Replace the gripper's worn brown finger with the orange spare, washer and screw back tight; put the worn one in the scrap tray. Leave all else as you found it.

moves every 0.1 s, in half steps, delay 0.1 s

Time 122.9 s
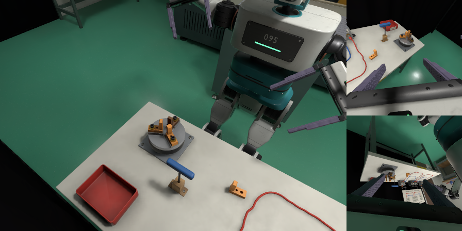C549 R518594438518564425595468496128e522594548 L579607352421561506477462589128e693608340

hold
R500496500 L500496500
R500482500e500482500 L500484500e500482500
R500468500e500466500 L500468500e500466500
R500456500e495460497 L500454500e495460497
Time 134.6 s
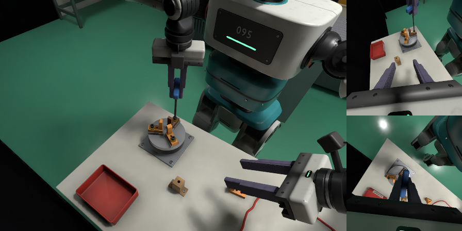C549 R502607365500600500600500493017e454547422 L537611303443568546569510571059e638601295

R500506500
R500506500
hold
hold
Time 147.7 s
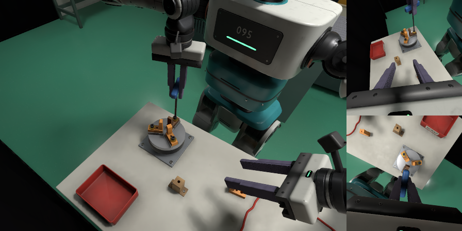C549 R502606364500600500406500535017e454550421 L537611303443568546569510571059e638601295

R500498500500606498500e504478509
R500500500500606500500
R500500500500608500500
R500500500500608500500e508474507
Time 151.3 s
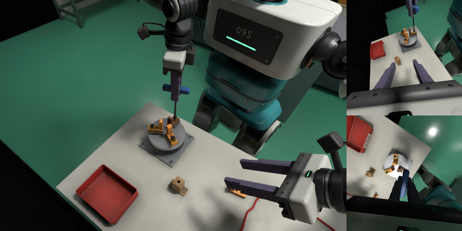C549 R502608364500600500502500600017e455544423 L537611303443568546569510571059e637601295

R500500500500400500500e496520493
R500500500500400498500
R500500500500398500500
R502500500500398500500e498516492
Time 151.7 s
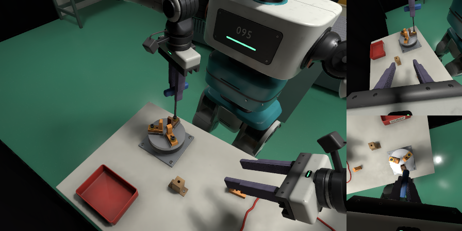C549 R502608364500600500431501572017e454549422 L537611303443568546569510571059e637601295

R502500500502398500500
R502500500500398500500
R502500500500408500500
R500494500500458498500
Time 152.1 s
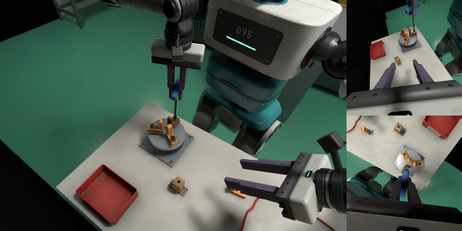C549 R502608364500600500401500511017e454552420 L537611303443568546569510571059e638601295

R500488500500516498500
R500488500500564500500e504474507
R500496500500594500500e506472507
R500498500500606500500
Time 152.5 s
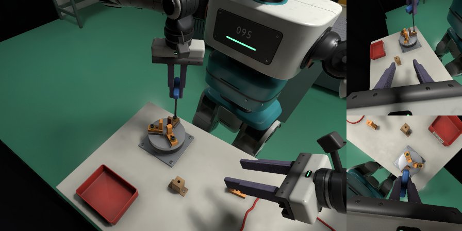C549 R502606364500600500403500524017e454549421 L537611303443568546569510571059e637601295

R500500500500608500500
R500500500500608498500e504476509
R500498500500608498500
R500500502500608500500
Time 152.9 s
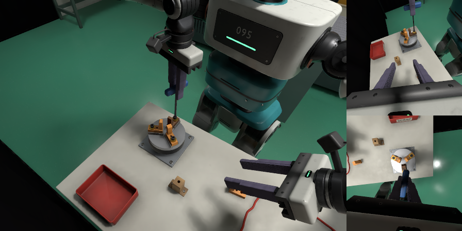C549 R502606364500600500453500588017e455545423 L537611303443568546569510571059e638601295

R500500502500608500500
R500500500500608500500e508472509
R500500500500608500500
R500498500500606500500
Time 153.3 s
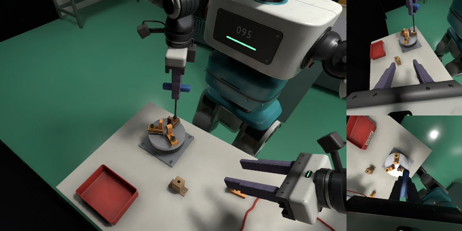C549 R502606364500600500534500594017e457539424 L537611303443568546569510571059e638601295

R500500500500606498500e510474510
R500500500500608500500
R500498500500608500500
R502498500500608500500
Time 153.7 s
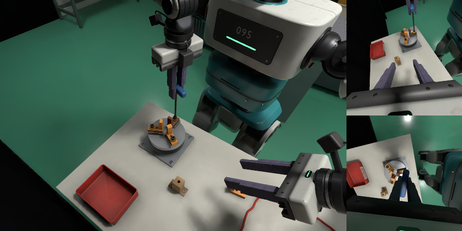C549 R502606365500600500588500548017e458535425 L537611303443568546569510571059e637601295

R500500500500608500500e518466506
R500500500500608500500
R500498500500608500500
R500500500500608500500
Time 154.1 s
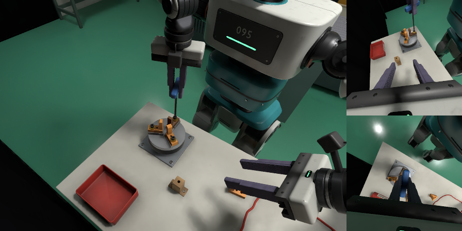C549 R502606364500600500594500467017e462528427 L537611303443568546569510571059e637601295

R500502500500600500500e522468506
R502506500500562500500
R500510500
R500510500
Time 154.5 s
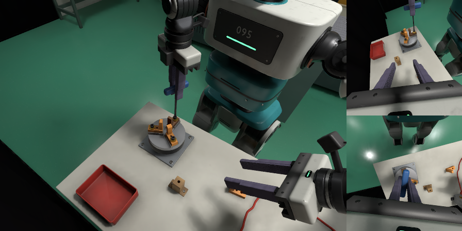C549 R502607364500600500552500415017e466522428 L537611303443568546569510571059e638601295

R500506500500500500500
hold
hold
R500500500500456500500
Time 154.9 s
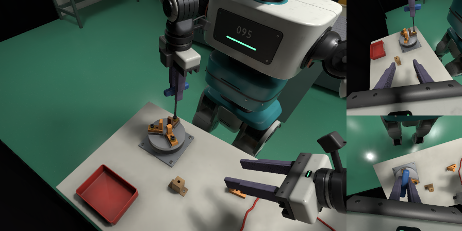C549 R502608364500600500551500414017e466522427 L537611303443568546569510571059e638601295

R500500500500412500500
R500500500500400498500
R500500500500400498500
R500500500500398500500e485526495
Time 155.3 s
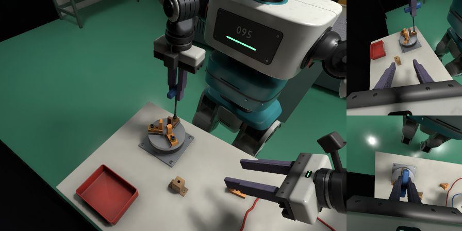C549 R502608364500600500588500452017e462528427 L537611303443568546569510571059e638601295

R500500500500398500500
R500500500500398498500
R500500500500400498500e489526496
R500500500500400500500
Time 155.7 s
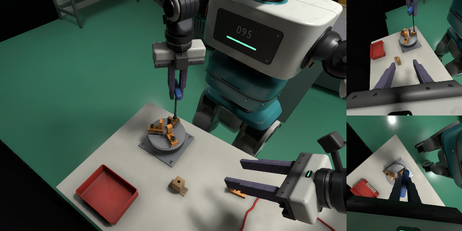C549 R502608364500600500593500537017e458535425 L537611303443568545569510571059e638601295

R500500500500398500500
R500500500500398500500
R500500500500398498500e492524493
R500500500500398500500
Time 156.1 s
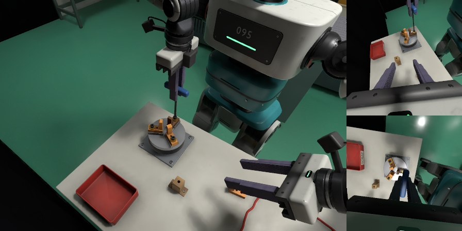C549 R502608364500600500540500592017e456541424 L537611303443568546569510571059e637601295

R502500500500400500500
R502500500500400500500e496518493
R500500500502398500500
R500500500502398498500
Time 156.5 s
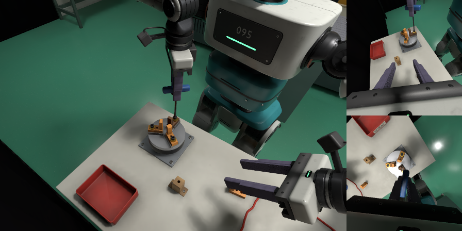C549 R502608364500600500463500593017e455545422 L537611303443568546569510571059e638601295

R500500500500398498500
R502500500500398500500e497516495
R502500500500398500500
R502500500500398500500
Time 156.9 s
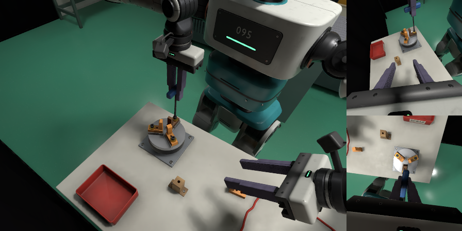C549 R502608364500600500413500549017e454549421 L537611303443568545569510571059e637601295

R502500500500408500500
R500494500500458500500
R500488500500518498500
R500488500500566498500e504476507
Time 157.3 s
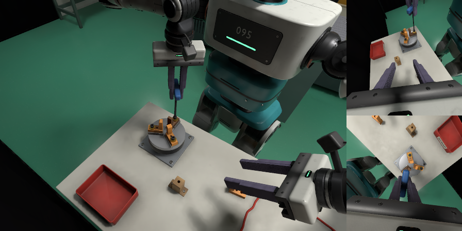C549 R502607364500600500400500495017e454552420 L537611303443568546569510571059e637601295

R500496500500594500500e504472509
R500498500500604500500
R500500500500606500500
R500500502500608500500e506476507
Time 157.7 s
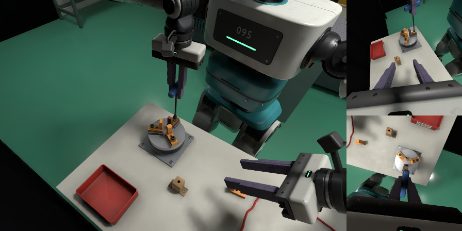C549 R502606364500600500421500561017e455547422 L537611303443568546569510571059e637601295

R500500502500608500500
R500498500500608498500
R500500500500608498500e508474509
R500500500500608500500
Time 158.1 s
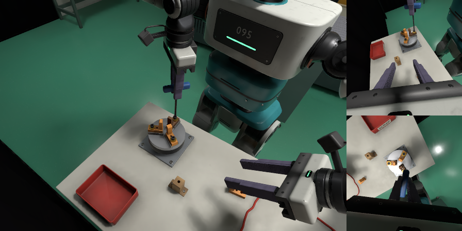C549 R502606364500600500482500598017e455543423 L537611303443568546569510571059e637601295

R500498500500608500500
R500500500500608500500e510472508
R500500500500608500500
R502498500500608500500
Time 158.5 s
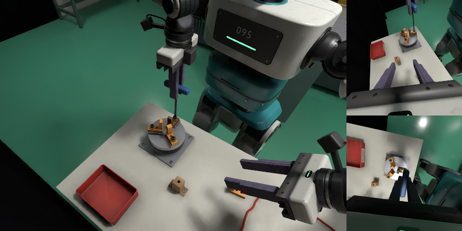C549 R502606364500600500569500572017e458535425 L537611303443568546569510571059e637601295

R500500500500608500500e514470507
R500500500500608500500
R500498500500606500500
R500500500500606500500
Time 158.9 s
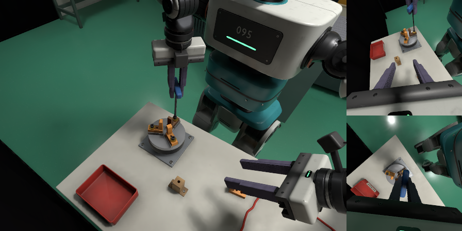C549 R502606364500600500600500498017e461529427 L537611303443568546569510571059e638601295

R500500500500608500500e522466508
R500498500500608500500
R500500500500600500500
R500508500500562500500
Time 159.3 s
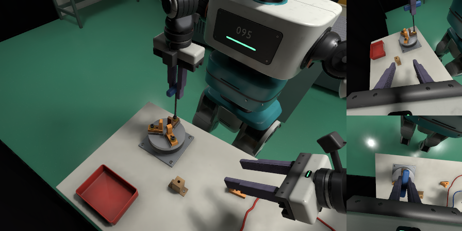C549 R502606364500600500573500432017e465524428 L537611303443568546569510571059e637601295

R500512500
R500508500500502500500
hold
R502500500500500500500
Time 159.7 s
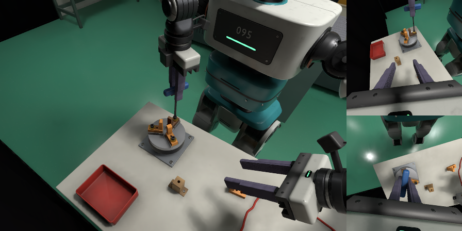C549 R502608364500600500552500414017e466522428 L537611303443568546569510571059e637601295

hold
R500500500500494500500
R500500500500456500500
R500500500500418498500
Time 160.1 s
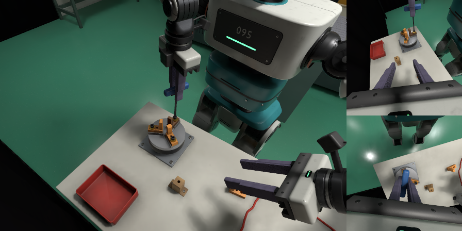C549 R502608364500600500553500415017e466522428 L537611303443568546569510571059e637601295

R500500500500402498500e481526498
R500500500500400498500
R500500500500398500500
R500500500500398500500
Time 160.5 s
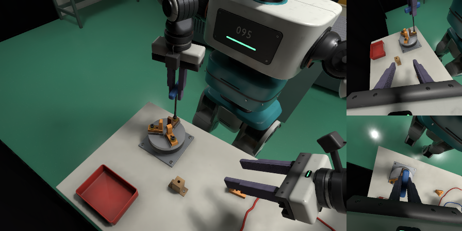C549 R502608364500600500598500479017e461529426 L537611303443568545569510571059e638601295

R500500500500398498500
R500500500500398498500e487524499
R500500500500400500500
R500500500500400500500
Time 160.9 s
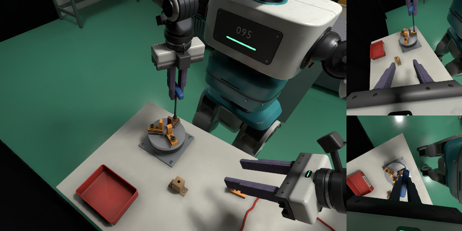C549 R502608364500600500584500554017e458535425 L537611303443568545569510571059e637601295

R500500500500398498500
R500500500500398498500e491522496
R502500500500398500500
R502500500500398500500
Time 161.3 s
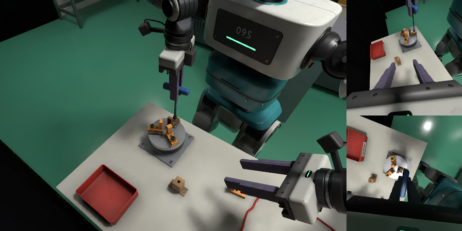C549 R502608364500600500530500595017e456540424 L537611303443568546569510571059e638601295

R500500500500400500500
R500500500500400498500e495522495
R500500500500398498500
R502500500500398500500
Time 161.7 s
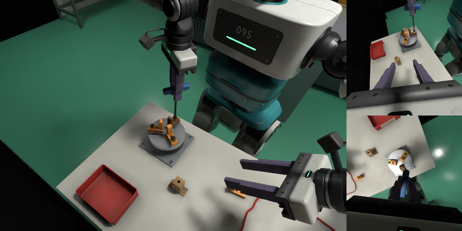C549 R502608364500600500446500584017e454546423 L537611303443568545569510571059e637601295

R502500500500398500500e496520493
R502500500500398500500
R502500500500398500500
R502500500500408500500e499514494
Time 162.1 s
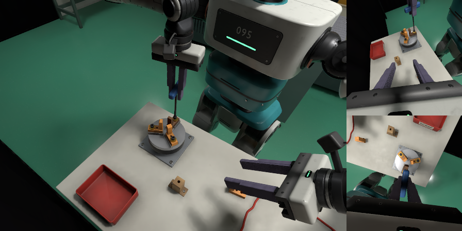C549 R502608364500600500405500531017e454550421 L537611303443568546569510571059e637601295

R500494500500458498500
R500488500500516498500
R500488500500564500500
R500496500500596500500
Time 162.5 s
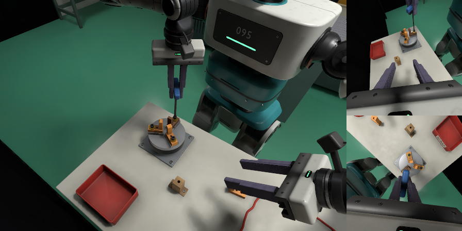C549 R502606364500600500400500499017e454551421 L537611303443568546569510571059e637601295

R500500500500606500500e504474509
R500500500502606500500
R500498502500608498500
R500500500500608500500e504474511
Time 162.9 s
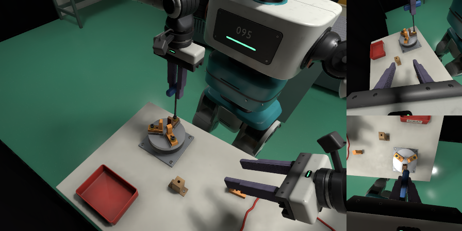C549 R502606364500600500435500576017e455545423 L537611303443568546569510571059e637601295

R500500500500608500500
R500498500500608500500
R500498500500608500500
R500500500500608498500e510472510
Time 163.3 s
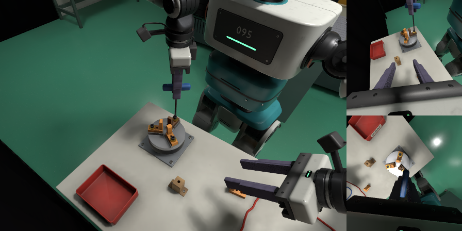C549 R502606364500600500513500599017e457539424 L537611303443568546569510571059e638601295

R500500500500608500500
R500500502500608500500
R500500500500608500500
R500498500500608500500e516468507
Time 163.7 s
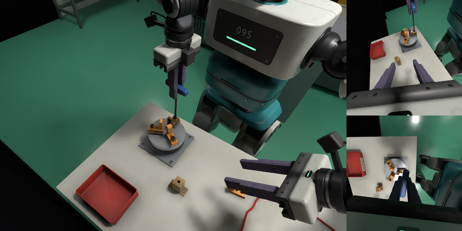C549 R502606364500600500583500557017e459533426 L537611303443568546569510571059e637601295

R500498500500606500500
R502500500500606500500
R500500500500608500500e520468506
R500500500500608500500
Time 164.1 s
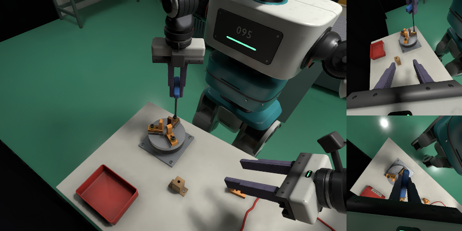C549 R502606364500600500599500488017e462528427 L537611303443568546569510571059e637601295

R500498500500608500500
R500500500500600500500
R500506500500562500500
R500512500
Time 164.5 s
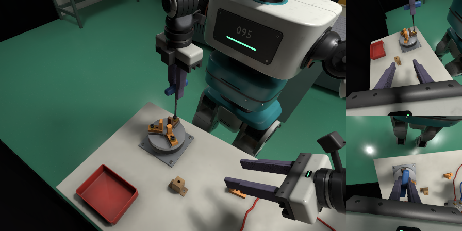C549 R502606364500600500555499416017e466521428 L537611303443568546569510571059e637601295

R500510500
R500504500500500500500
hold
hold
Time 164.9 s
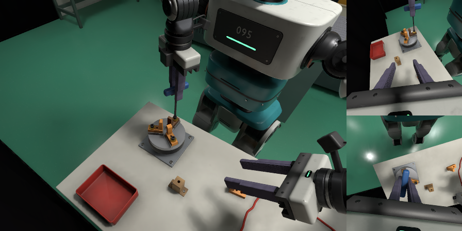C549 R502608364500600500552500414017e466521428 L537611303443568546569510571059e637601295

R500500500500456500500e494508499
R500500500500414500500
R500500500500400500500
R500502500500398498500
